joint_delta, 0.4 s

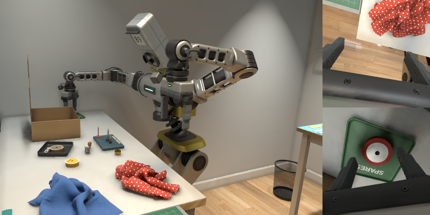R joints 104 88 -105 88 -89 89 -132, 367 -541 43, 0 0 -100, -75 -66 0, 72. L joints 25 126 -16 101 124 -96 0, 280 485 249, 0 0 -100, 0 -100 0, 110. Torso joints 320. Base. Camera 736 1173 477, -50 -84 -23, -86 50 5

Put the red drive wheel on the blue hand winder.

R471500485495501456495500 B500500500
